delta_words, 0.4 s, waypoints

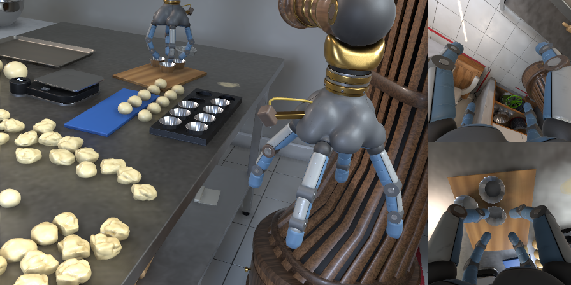R -118 465 1707, 1 100 -1, 17 -1 -98, 68, tips 0 -44 179, 43 0 179, 0 44 179, -43 0 179. L 199 377 628, 0 100 0, -87 0 50, 195, tips 0 110 179, 110 0 179, 0 -110 179, -110 0 179. Base. Camera 543, 4 42 90, 100 -9 0

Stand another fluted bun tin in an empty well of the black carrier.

R left 6 away 12 tipaway 0 open 1t500500501i500500500m500500500r500500500 L right 0 B500500500
